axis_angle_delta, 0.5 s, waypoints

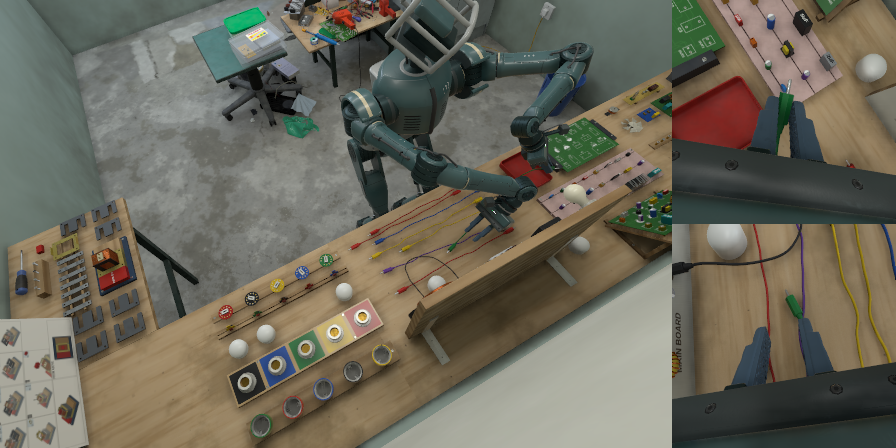R 515 -58 80, 2 -65 -76, -100 -3 1, 30. L 463 264 165, 44 47 -77, 73 -69 0, 13. Base. Camera 806 -635 1145, -45 16 -88, 46 88 -8

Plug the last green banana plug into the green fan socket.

right position: -0.7 -2.4 -1.0; rotation: 0.07 -0.36 0.93 0.2
left position: -0.1 0.1 -0.1; rotation: -0.43 0.24 0.87 0.1; gripper: 0.0
base: 0.0 0.0 0.0
